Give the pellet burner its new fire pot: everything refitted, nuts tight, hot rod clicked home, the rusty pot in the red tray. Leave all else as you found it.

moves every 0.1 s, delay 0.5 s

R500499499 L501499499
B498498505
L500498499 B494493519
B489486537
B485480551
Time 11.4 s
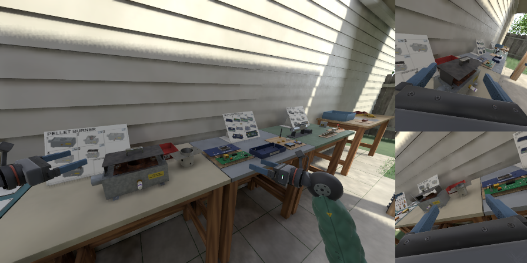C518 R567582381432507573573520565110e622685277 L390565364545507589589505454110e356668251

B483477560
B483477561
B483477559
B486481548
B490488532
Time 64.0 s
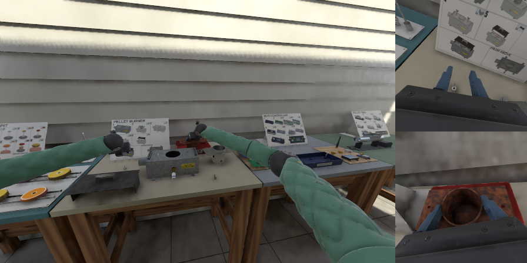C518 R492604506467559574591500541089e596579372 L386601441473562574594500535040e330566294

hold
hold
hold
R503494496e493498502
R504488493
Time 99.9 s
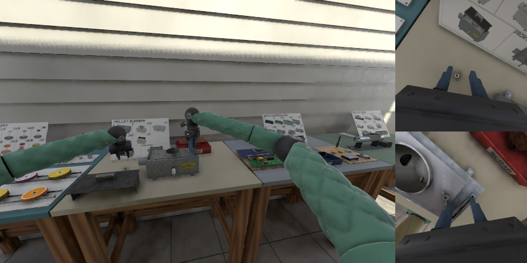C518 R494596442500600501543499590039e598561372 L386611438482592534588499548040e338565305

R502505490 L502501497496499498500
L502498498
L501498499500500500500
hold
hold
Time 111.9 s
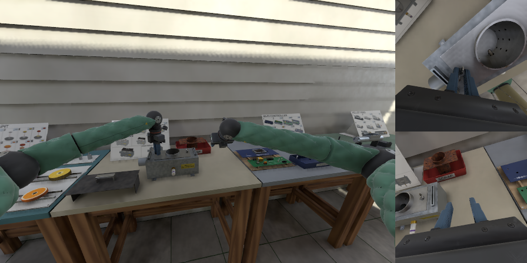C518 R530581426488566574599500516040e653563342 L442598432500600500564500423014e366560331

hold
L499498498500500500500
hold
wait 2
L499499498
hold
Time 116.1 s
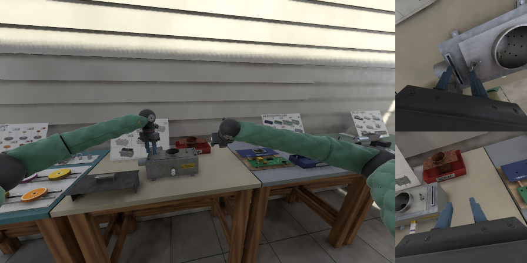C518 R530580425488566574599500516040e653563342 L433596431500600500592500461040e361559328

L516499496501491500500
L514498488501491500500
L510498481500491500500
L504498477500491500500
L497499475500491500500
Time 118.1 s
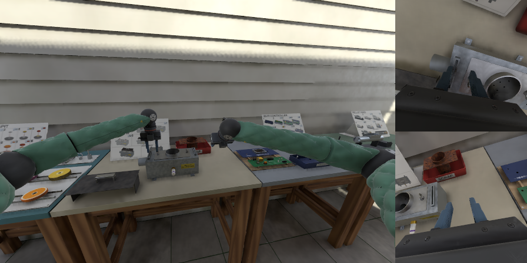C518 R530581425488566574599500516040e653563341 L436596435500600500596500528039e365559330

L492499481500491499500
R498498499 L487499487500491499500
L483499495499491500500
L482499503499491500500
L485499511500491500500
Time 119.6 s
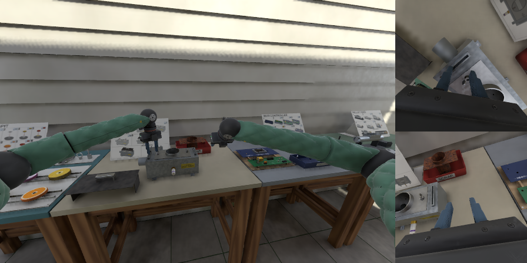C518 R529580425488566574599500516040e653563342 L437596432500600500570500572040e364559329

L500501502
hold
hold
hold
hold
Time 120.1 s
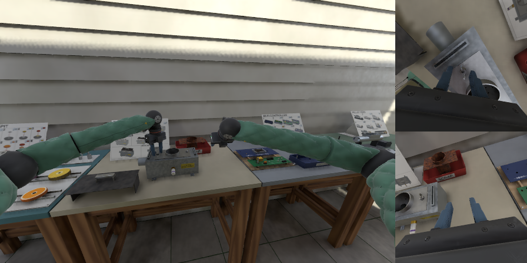C518 R529580425488566574599500516040e653562342 L442598431500600500564500577040e366560331

L500498499
hold
hold
hold
L499499498
L499500498500500500460
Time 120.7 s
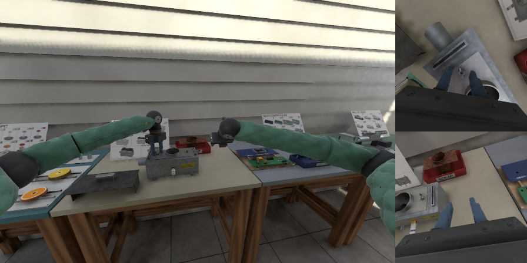C518 R529580425488566574599500516040e653562342 L442598431500600500564500577040e366560331

hold
hold
hold
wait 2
L499498498500504500500
L499498498500522500500
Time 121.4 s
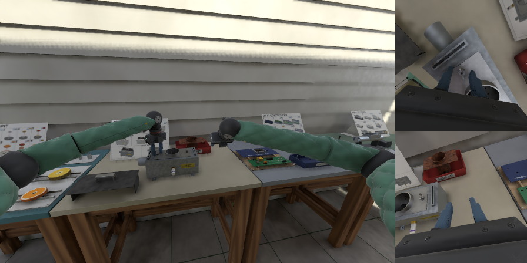C518 R529580425488566574599500516040e653562342 L442598431500600500564500577017e366560331

L499498498500540500500
L499498498500542500500
L499498498500536500500
L499498498500531500500
L499498498500530500500
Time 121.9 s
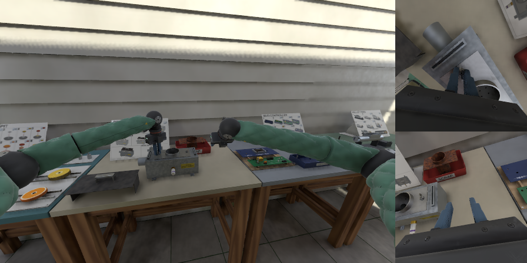C518 R529580425488566574599500516040e653562341 L443598431500600500574500568013e366560331

L499498498500530500500
L500498498500530500500
L500498498500523500500
L500498498500516499500
L500498498500512499500
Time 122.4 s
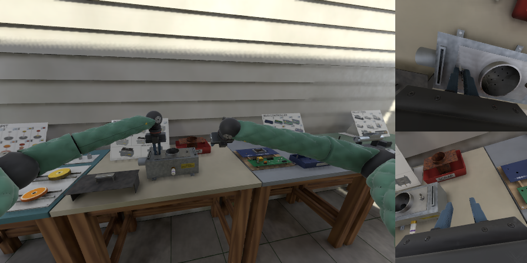C518 R529580425488566574599500516040e653562341 L442598431500600500600500508013e366560331

L500498498500512499500
L500498498500512499500
L500498498500512500500
L500498498500512500500
L500498498500512499500
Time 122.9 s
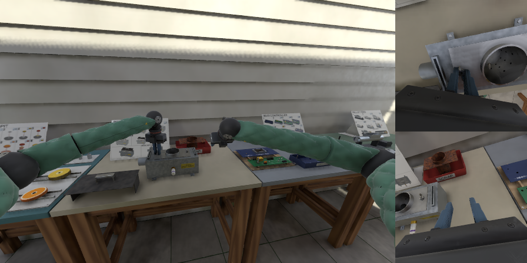C518 R529580425488566574599500516040e653562341 L442598431499600500596501473014e366560331

L500498498500513499500
L500498498500513499500
L499498498500496500500
hold
hold
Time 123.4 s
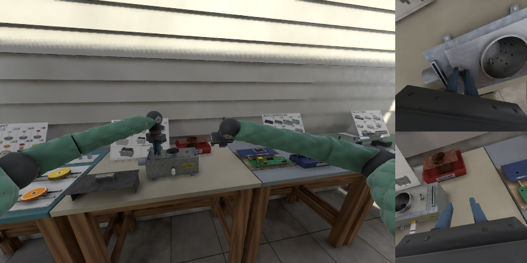C518 R529580425488566574599500516040e653562341 L442598431499600500590501456014e366560331

hold
hold
L500498498500500500527
hold
hold
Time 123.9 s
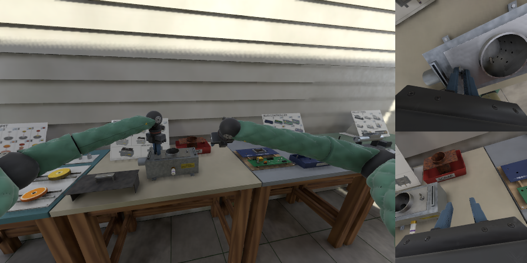C518 R529580425488566574599500516040e653562341 L442598431499600501589501455013e366560331

hold
L499499499
hold
L499496499
L499490499
L497482496501499499500
L493473491503497498500
L485472483507495497500
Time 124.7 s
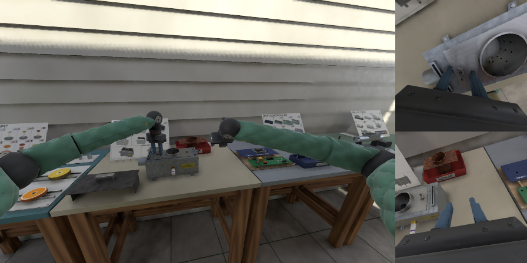C518 R529580425488566574599500516040e653562342 L442598431499600501589501455040e366560331

L474482472511491496500
L466493464514488495540
L464497462517487494540
L464500463518487495540
L464503464519486496540
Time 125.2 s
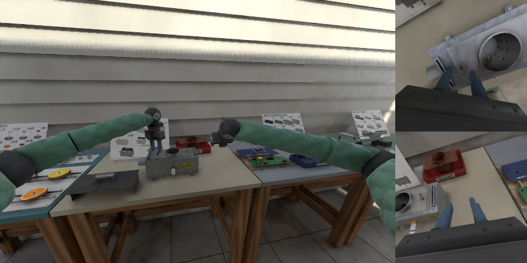C518 R529580425487566574599500516040e653562341 L440590429501600504591501458040e360557327

L465505464520485497540
L464508463520485498530
L464509463519486498500e468513444
L464510464518487499500
L465510465516489500500
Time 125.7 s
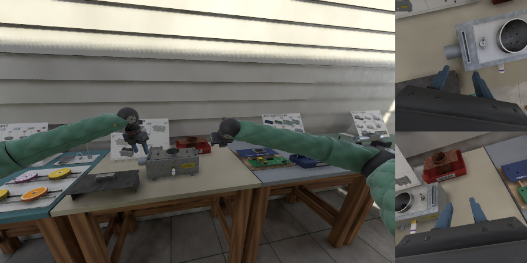C518 R530580426488566574599500516040e654563342 L423587411505594534598502480077e333563300

L468511467514490500500
L475509473511492500500
L484507482507494500500
L491504490504497500500
hold
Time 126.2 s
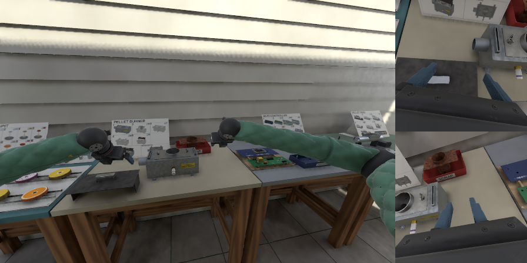C518 R530580426488566574599500516040e653563342 L404592392494576565600502507110e315570267

L500499498
hold
hold
L500502502
L499507506
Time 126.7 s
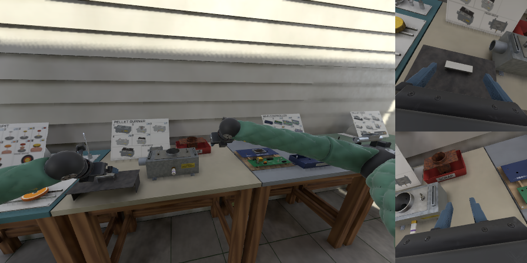C518 R529580426488566574599500516040e653563343 L393597382487565575598499518110e311573253

L498514511500500501500
L498518514e505506515
L498519515e505506515
L498516513
L498510508
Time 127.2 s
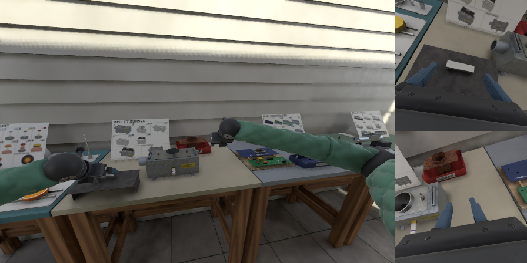C518 R529580426488566574599500516040e653563343 L393598383487565575598499518110e311574253

L499505504
hold
hold
L501498499500500500460
hold
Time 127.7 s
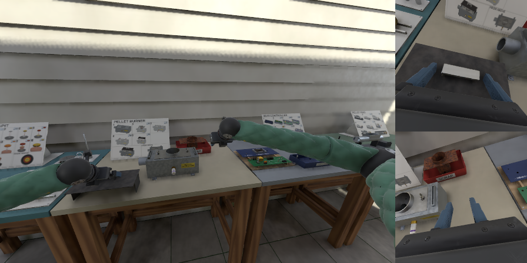C518 R529579426488566574599500516040e653562342 L391607390486565575598500518110e313576257

hold
hold
hold
hold
hold
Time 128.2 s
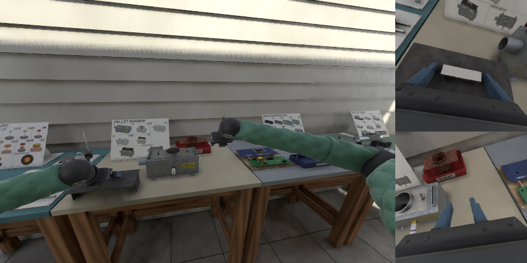C518 R530579426488566574599500516040e653562343 L391608391486565575598500518087e313576258

hold
L501492499e501496504
L501485499e502493506
L505470500e502491509
L511459498e504492514
L522452500e507489524
L531455501e511488533
L538457505e515488541
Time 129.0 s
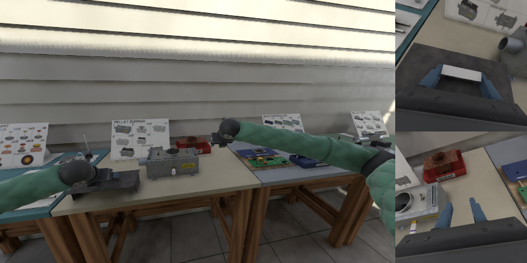C518 R530581426488566574599500516040e654563342 L391608391486565574598500518080e313576257

L540458507e518487543
L541462509e521489546
L543464512e524488548
L544471516e526488548
L545474520e531488550
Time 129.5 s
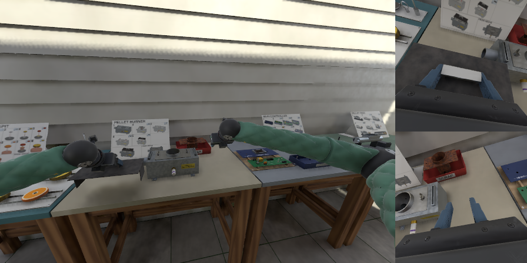C518 R530580426488566574599500516040e654563342 L403586392486566574598500519080e317569270

L545480523e533492549
L545485526e537495549
L542489529e536495544
L539491532e538496542
L536493534e538499539
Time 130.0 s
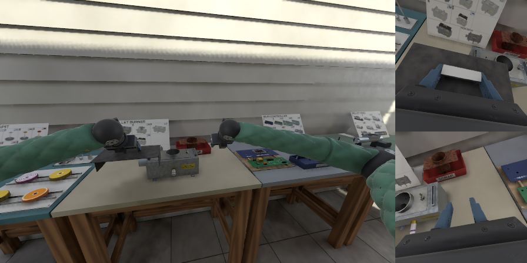C518 R530581426488566574599500516040e654563342 L426572400486565574598500519080e329562294

L534494536e538499536
L532496537e539501534
L530498538e538502531
L524506532e532507525
L518513524e525512519
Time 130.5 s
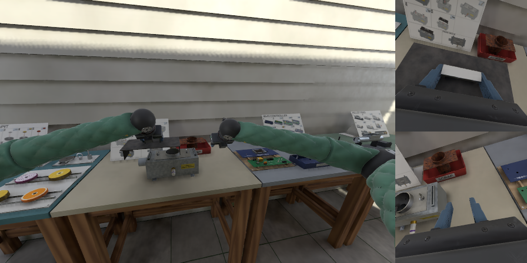C518 R529581425488566574599500516040e653563341 L448568418486565574598500519080e349558317

L508514512e513512510
L500510502e505510504
L498504497e504507503
L499499497e504505503
Le504504503
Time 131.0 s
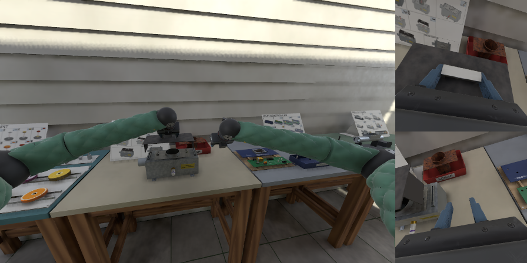C518 R529581425488566574599500516040e653563341 L463572437486565574598500518080e365559330

hold
hold
hold
L498495498
L497495497
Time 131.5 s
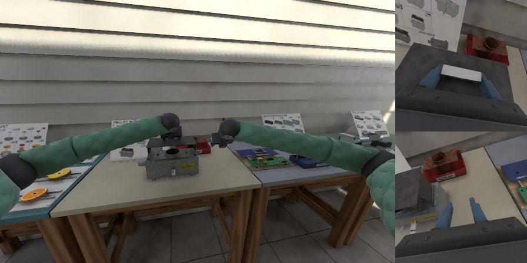C518 R529581425488566574599500516040e653563341 L464576438486565575598500518080e366561331

hold
hold
L500496498
hold
L499497498
L499499498
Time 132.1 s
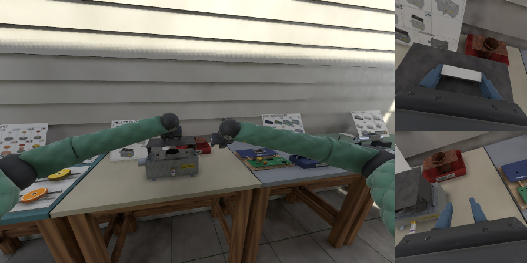C518 R529581425488566574599500516040e653563341 L463576438486565575598500518080e365562331

L499501497
L500501497
L500501498
L500501498
L499501497
L499501497
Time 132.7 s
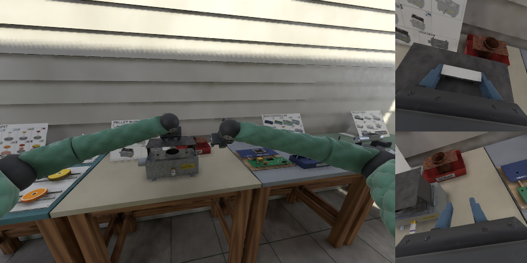C518 R529581425488566574599500516040e653563341 L463577438486565574598500518080e365562331

L499501497
L499502498
L500502498
L500500498
hold
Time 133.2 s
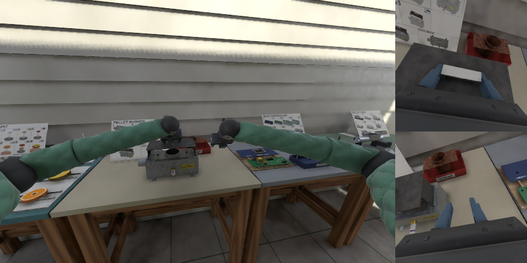C518 R529581425488566574599500516040e653563341 L463580438486565575598500518080e365564330

hold
L499496498
hold
hold
L499496498501500500500
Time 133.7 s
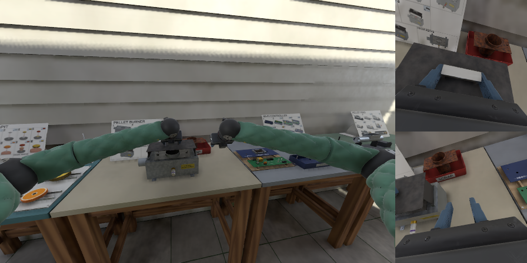C518 R529581425488566574599500516040e653563341 L464582438486565575598500518080e365565331

L499496497
hold
hold
hold
L500496498500500500530
L499498499
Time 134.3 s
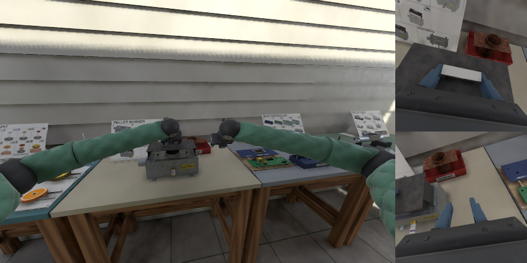C518 R529581425488566574599500516040e653563341 L464582438486565575598500518080e365565330

hold
hold
hold
L500498498
L500495495
L501487491
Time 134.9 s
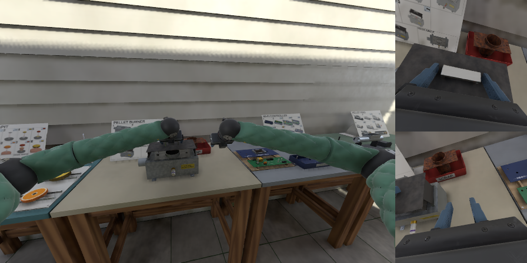C518 R529581425488566574599500516040e653563342 L463582438486565575598500518110e365565331

L501478487
L502472482
L503469478
L504468474
L505467469
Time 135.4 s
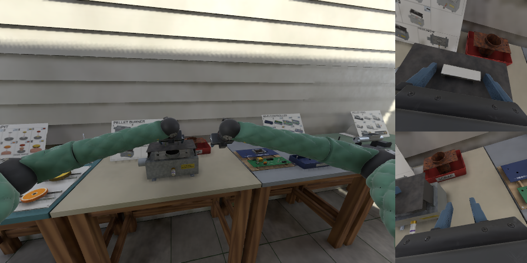C518 R529581425488566574599500516040e653563342 L464580436486565575598500518110e365564330

L505469469e500483498
L505471470
L503478477
L502485484
L501492492
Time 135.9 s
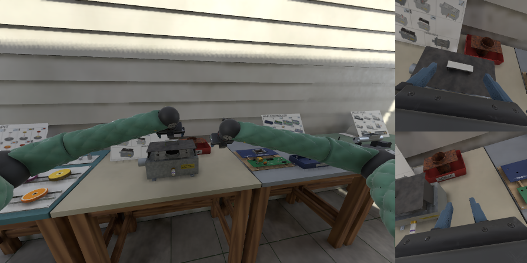C518 R529581425488566574599500516040e653563342 L466564424486565575598500518110e363557329

L500496496
hold
hold
hold
hold
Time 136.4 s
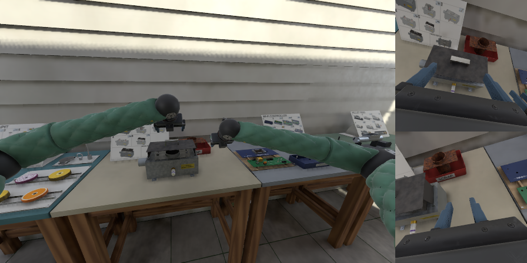C518 R529581426488566574599500516040e653563342 L468554414486565575598500518110e362550328

hold
L500499499
hold
hold
hold
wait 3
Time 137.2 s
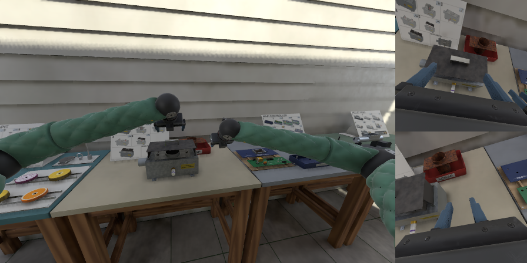C518 R529581426488566574599500516040e653563342 L468554414486565575598500518110e363550328

hold
hold
hold
hold
hold
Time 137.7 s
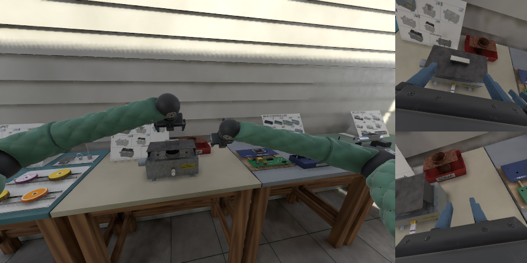C518 R529581426488566574599500516040e653563342 L468554414486565575598500518110e363550328

hold
hold
hold
hold
hold
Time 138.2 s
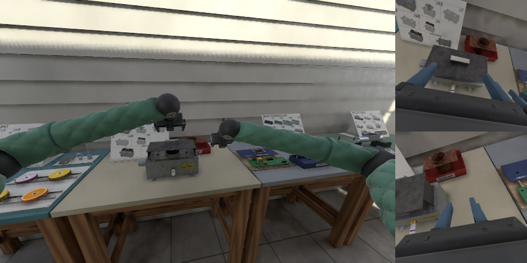C518 R529581426488566574599500516040e653563342 L468554414486565575598500518110e363550328

done
